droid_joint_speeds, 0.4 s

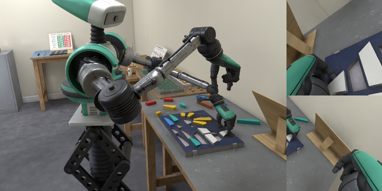R joints 72 69 -46 109 86 -80 8, 476 -262 1220, 1 0 -100, 87 49 1, 27, tips 15 18 125, 15 76 126, 7 44 74, -10 40 66, -21 39 60. L joints 66 28 -84 60 98 -40 -40, 583 80 880, 2 -3 -100, -51 86 -3, 16, tips 15 -25 124, 15 -68 125, 7 -43 69, -10 -41 62, -21 -40 56. Torso joints 364. Base. Camera 233 -1201 1522, -3 95 -32, 100 2 -5

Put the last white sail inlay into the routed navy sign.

[0.00, 0.00, 0.00, 0.00, 0.00, 0.00, 0.00, 0.72, 0.000, 0.000, 0.000, 0.000, 0.000, 0.000, 0.000, 0.000, 0.000, 0.000, 0.000, 0.000, 0.000, 0.000, 0.000, 0.01, 0.01, 0.00, 0.02, -0.01, -0.01, 0.02, 0.87, 0.000, 0.000, 0.000, 0.000, 0.000, 0.000, 0.000, 0.000, 0.000, 0.000, 0.000, 0.000, 0.000, 0.000, 0.000, 0.000, 0.000, 0.000, 0.000]
